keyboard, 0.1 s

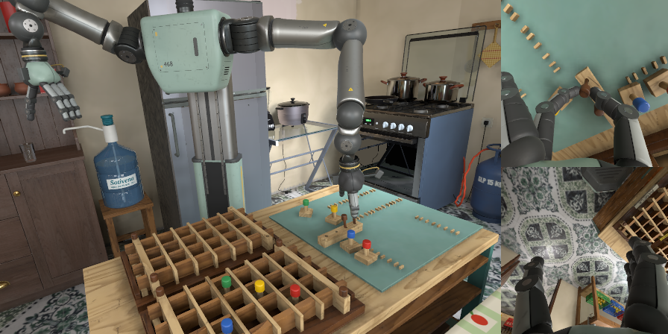R -589 101 887, 0 100 0, 97 0 -23, 126, tips 0 -75 145, 23 74 147, 0 74 147, -23 74 147. L 300 461 877, 13 99 6, -14 8 -99, 12, tips 0 16 145, 23 -101 130, 0 -13 147, -23 -99 132. Base. Camera 542, -2 32 95, 100 6 0

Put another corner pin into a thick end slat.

L> x12 index 0 2 1 ring 0 3 2
